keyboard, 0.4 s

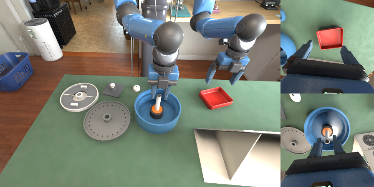R 75 392 358, 0 100 0, 100 0 -5, 36. L 346 402 452, 0 100 0, 100 0 -5, 94. Base. Camera 524, 0 73 68, 100 -1 0

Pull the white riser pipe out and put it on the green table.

R> f23
